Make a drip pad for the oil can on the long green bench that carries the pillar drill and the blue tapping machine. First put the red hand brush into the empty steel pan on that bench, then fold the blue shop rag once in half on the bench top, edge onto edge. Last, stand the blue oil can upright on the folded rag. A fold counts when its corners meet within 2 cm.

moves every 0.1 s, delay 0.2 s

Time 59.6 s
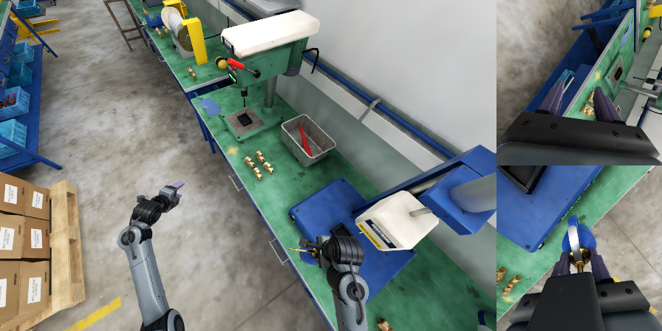C560 R566680255500600500491500400040e564645167 L420682322512571569532432566055e443653204 E500560

B560524515
B562525516
B564526516
B565527516
B566527517
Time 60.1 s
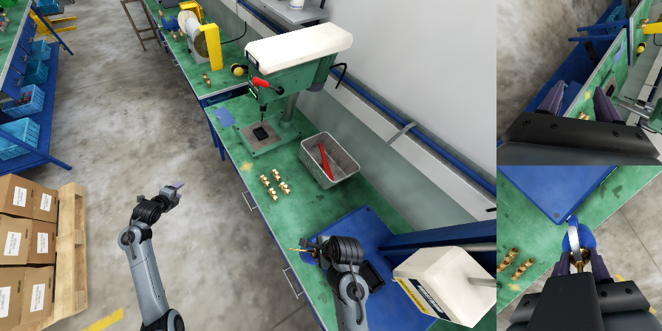C560 R566680255500600500491500400040e565645163 L421683322512571569532432566055e445653201 E500560

B567527517
B567528517
B568528517
B568528517
B568528517
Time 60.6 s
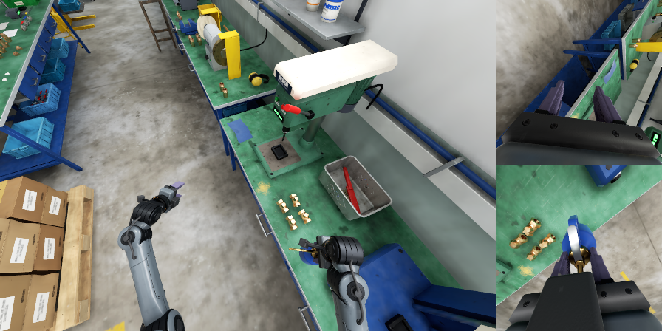C560 R566680255500600500491500400040e564645167 L421682322512571569532431566055e443653204 E500560

B567528517
B567527517
B566527517
B565527517
B564526516
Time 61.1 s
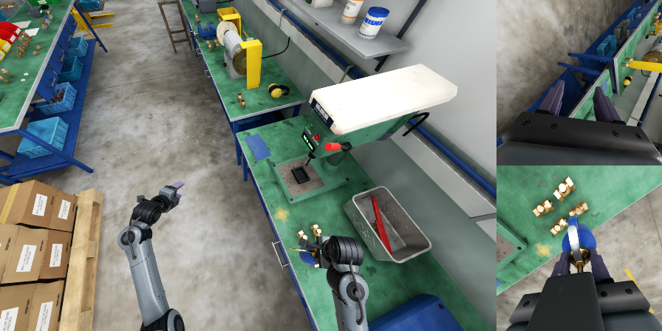C560 R566680255500600500491500400040e565645163 L420682322512571569532432566055e445653201 E500560

B562525516
B560525515
B558524515
B556523514
B554522514
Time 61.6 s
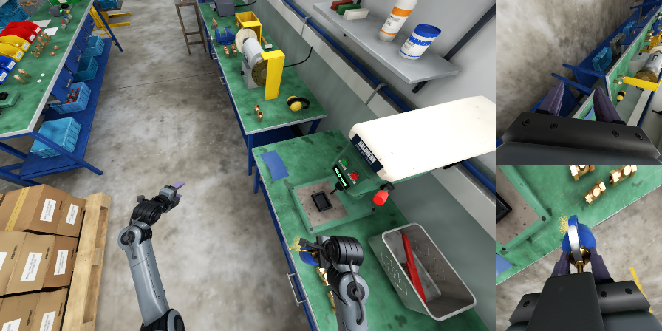C560 R566680255500600500491500400040e565645163 L420682322512571569532432566055e445653201 E500560

B552521513
B549520512
B546518511
B542517511
B539516510
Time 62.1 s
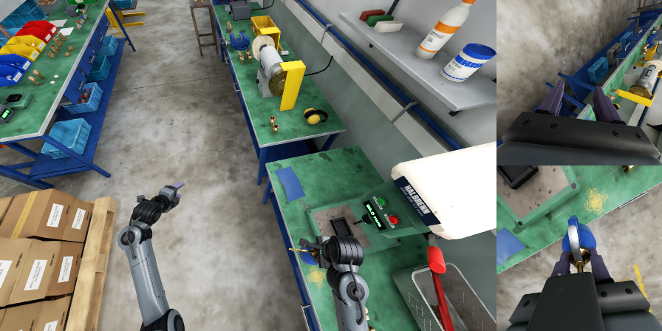C560 R566680255500600500491500400040e565645164 L420682322512571569532431566055e445653202 E500560

B536514509
B532513508
B529512507
B525510506
B521508506
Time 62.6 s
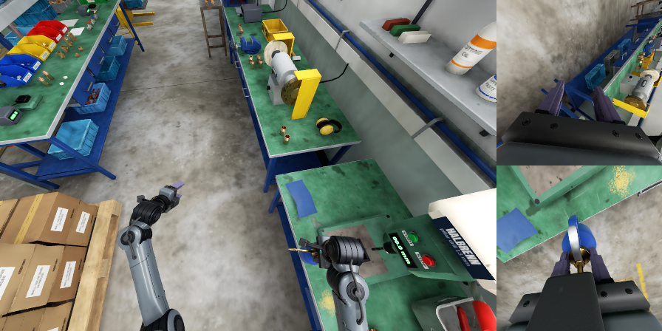C560 R566680255500600500491500400040e564645165 L421682322512571569532431566055e444653202 E500560

B517507505
B513505503
B509503502
B505502501
hold
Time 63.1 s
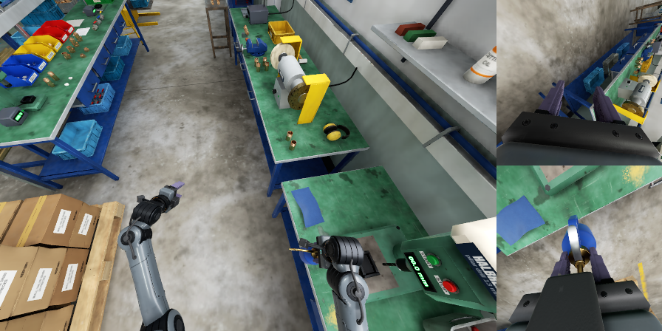C560 R566680255500600500491500400040e564645167 L420682322512571569532432566055e444653204 E500560

hold
hold
hold
hold
hold
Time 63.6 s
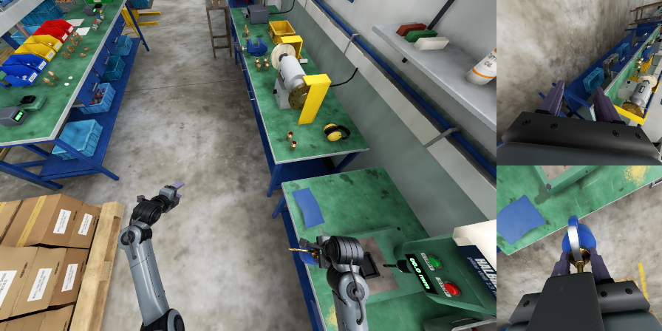C560 R566680255500600500491500400040e564645167 L420682322512572569532432566055e443653204 E500560

R507507519500502500500
R514515539500504500500
R516516548500505500500
R516514546500505500500
R517514545500505500500
R516513545501505500500
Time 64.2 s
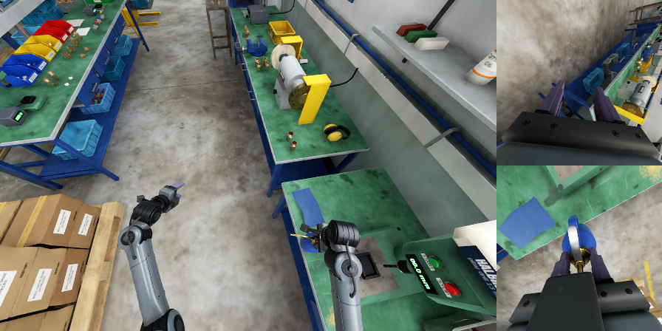C560 R570685269500600500486500401040e563650181 L420682322512571569532432566055e443653204 E500560

R517511545501504499500
R517510544500504499500
R518508544500504500500
R517506545501504500500
R518503543501504500500
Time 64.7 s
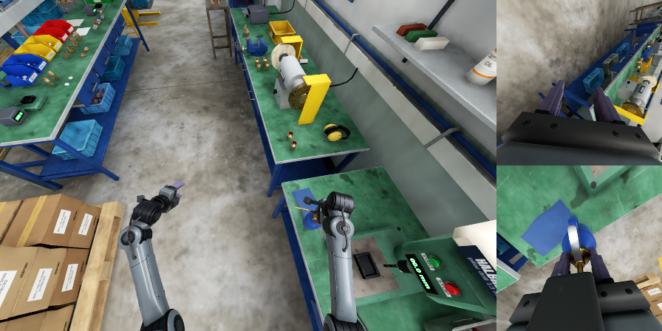C560 R579693291500600500478500402040e566653206 L420682322512572569532432566055e443653204 E500560

R518504540
R514514529500501499500
R508524517
R503528506
R501525501
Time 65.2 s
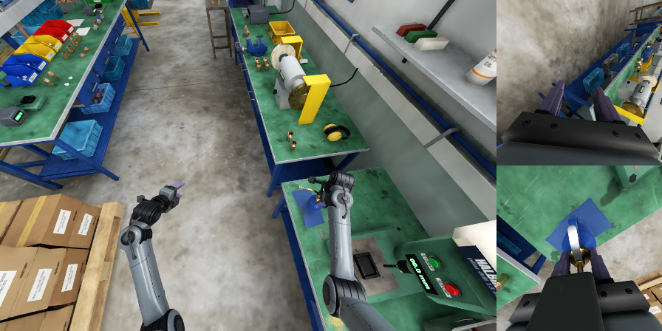C560 R589698315500600500472500404040e569649227 L421682322512571569532431566055e443653204 E500560

R500520500
R500515500
R500510500
R500507500
R500504500
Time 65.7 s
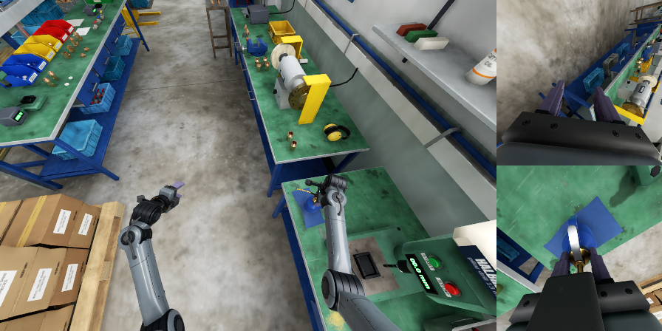C560 R590711317500600500472500404040e569648230 L420682322512572569532432566055e443653204 E500560

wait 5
R500501500500500500531
hold
hold
hold
hold
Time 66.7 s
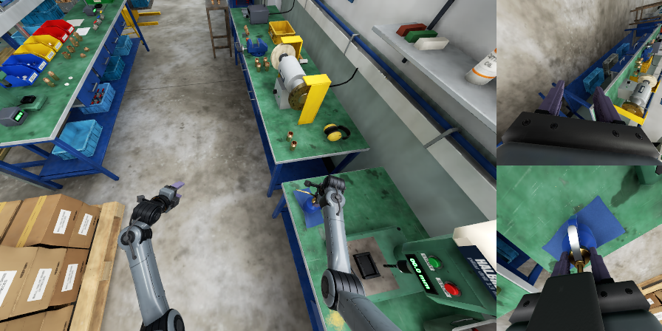C560 R589714317500600500472500404040e568648230 L420682322512572569532432566055e443653204 E500560

hold
hold
hold
R500494500
R500481500
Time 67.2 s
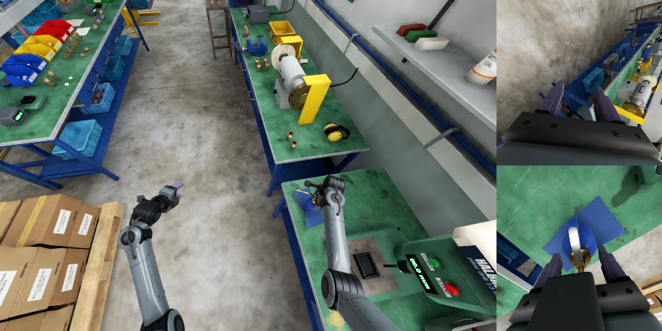C560 R589714317500600500472500404071e568648230 L420682322512572569532432566055e443653204 E500560

R500471499
R500467499
R500466498501500500500
R499464498502500500500
R498463493503500500500
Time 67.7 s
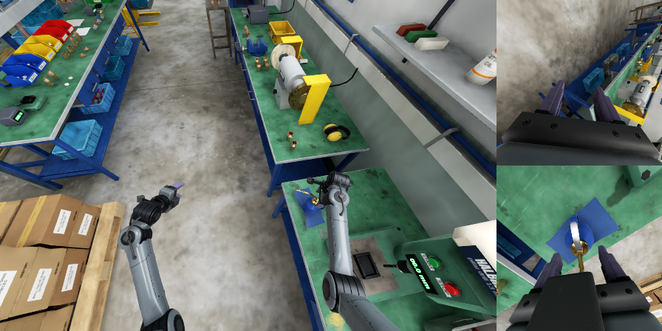C560 R590702317501600500472500404071e569649229 L420682322512572569532432566055e443653204 E500560

R497463487506500499500e497506480
R496469479511500497500
R493480472515500496500
R493489474513500497500
R497496486
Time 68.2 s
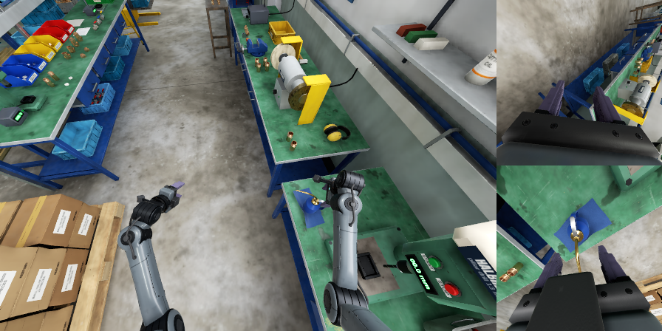C560 R588683311503599512472512405071e569651219 L421682322512571569532432566055e443653204 E500560

R500499498502500500500
hold
hold
hold
hold
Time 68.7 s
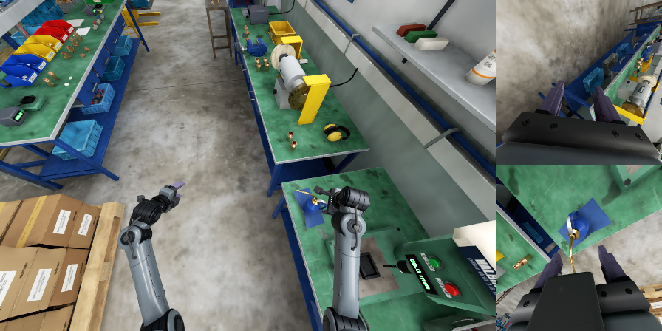C560 R587680304505597524472524407071e566653206 L420682322512571569532432566055e443653204 E500560

hold
hold
hold
hold
hold
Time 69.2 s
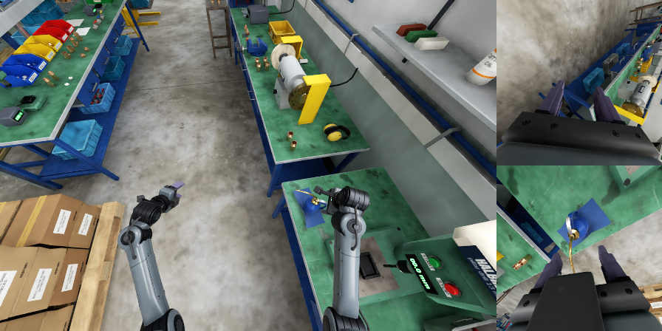C560 R587680304505597524472524407071e566653207 L420682322512572569532432566055e443653204 E500560

hold
hold
hold
hold
hold
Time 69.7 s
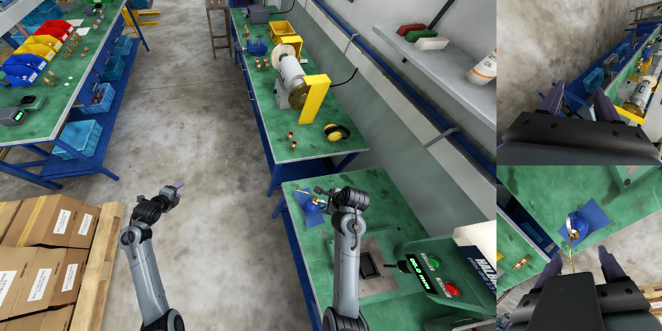C560 R587680304505597524472524407071e566653207 L420682322512572569532432566055e443653204 E500560

done
